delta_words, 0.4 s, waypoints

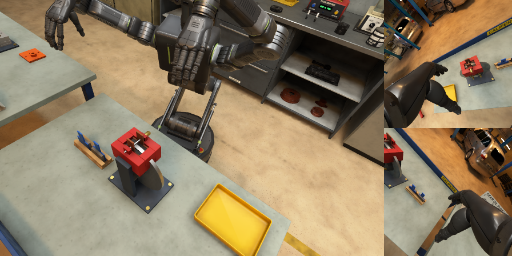R -398 435 776, 0 100 0, -38 0 -93, 96, tips 15 -12 123, 21 106 124, 4 106 125, -13 107 122, -28 104 102. L 17 356 541, 0 100 0, 38 0 93, 96, tips 15 12 123, 21 -106 124, 4 -106 125, -13 -107 122, -28 -104 102. Base. Camera 828, 8 74 66, 99 -10 0

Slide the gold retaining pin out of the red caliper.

R left 1 near 1 tipaway 0 L left 1 tipaway 0 B576577458
